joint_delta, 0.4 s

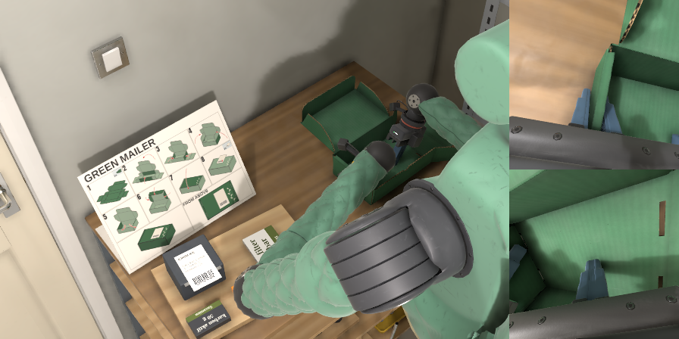R joints 8 21 -8 91 46 -96 1, 664 -294 16, -6 41 -91, 14 -90 -41, 0. L joints 32 10 -72 89 2 -83 80, 677 -137 27, 53 8 -85, 16 -99 1, 14. Torso joints 917. Base. Camera -336 614 1515, 60 -28 -75, -49 -87 -7

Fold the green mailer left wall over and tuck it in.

R500500498495496501500501 L498498495486489509505499 T498 B500500500
